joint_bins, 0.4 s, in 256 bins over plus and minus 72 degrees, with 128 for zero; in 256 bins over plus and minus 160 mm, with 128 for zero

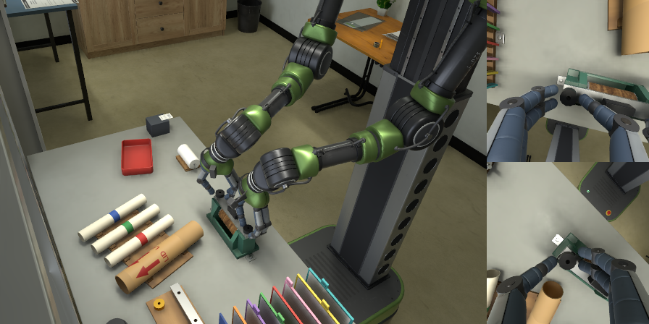R joints -23 19 64 -36 -76 -108, 558 -78 99, -13 -2 -99, -72 69 8, 31, tips 0 -25 145, 12 24 147, -12 23 146. L joints -12 12 73 33 -71 100, 557 74 98, 9 9 -99, 12 -99 -8, 31, tips 0 25 145, 12 -23 146, -12 -23 147. Torso joints 825. Base. Camera 1007 665 921, -44 -63 -63, -85 53 7

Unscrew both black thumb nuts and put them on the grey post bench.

134 143 104 149 91 203 63 128 128 128 128 128 128 128 128 128 128 144 104 113 84 48 62 128 128 128 128 128 128 128 128 128 128 128 128 128
